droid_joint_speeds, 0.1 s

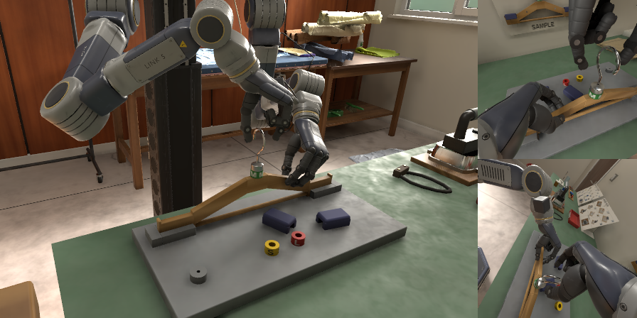R joints 28 60 -58 96 74 -87 -21, 461 -27 197, 0 -1 -100, 25 97 -1, 30, tips 15 11 124, 16 67 126, 6 44 75, -10 40 66, -22 39 60. L joints -18 5 9 111 18 -73 21, 459 42 83, 0 -51 -86, -100 1 -1, 8, tips 15 -36 124, 24 -59 125, 6 -58 124, -10 -43 56, -22 -42 51. Torso joints 581. Base. Camera 1013 -424 455, -78 47 -42, 51 86 3

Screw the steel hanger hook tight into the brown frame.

[0.05, -0.01, 0.02, 0.02, 0.02, -0.03, -0.03, 0.77, 0.000, 0.000, 0.000, 0.000, 0.000, 0.000, 0.000, 0.000, 0.000, -0.010, 0.004, -0.001, 0.000, 0.000, 0.000, 0.00, 0.00, 0.00, 0.00, 0.00, 0.00, 0.00, 1.00, 0.000, 0.000, 0.000, 0.000, 0.000, 0.000, 0.000, 0.000, 0.000, 0.000, 0.000, 0.000, 0.000, 0.000, 0.000, 0.000, 0.000, 0.000, 0.00]
